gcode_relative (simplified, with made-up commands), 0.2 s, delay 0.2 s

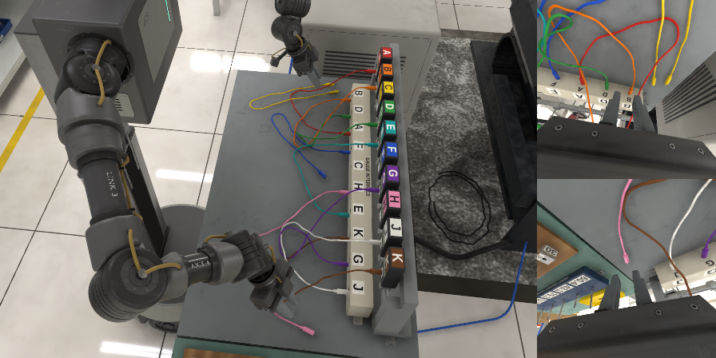R 487 -462 106, 48 -16 -86, 33 94 0, 22. L 513 299 137, 50 0 -86, 0 100 0, 22. Base. Camera 473 -879 1178, -6 59 -81, 99 11 1

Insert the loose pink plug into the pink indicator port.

T1 G91 G1 X14.9 Y-4.9 Z-28.9 A-0.5 B0.0 C0.0 S22.0
